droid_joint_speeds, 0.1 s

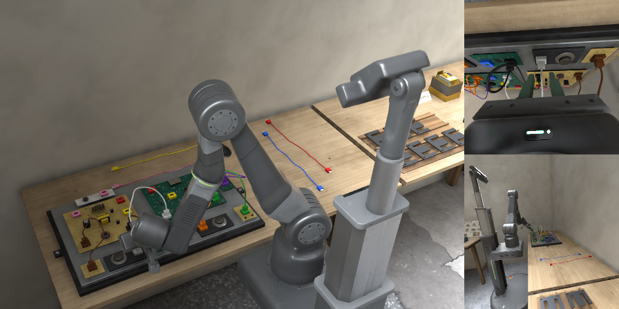R joints -78 39 117 -70 42 -41, 302 369 96, 64 -4 -77, 0 100 -5, 30. Torso joints 444. Base. Camera -741 671 1206, 69 -39 -61, -48 -88 2

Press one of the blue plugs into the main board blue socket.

[0.11, -0.40, -0.41, 1.51, 0.11, -1.69, 0.73, 0.000, 0.000, 0.000, 0.00]
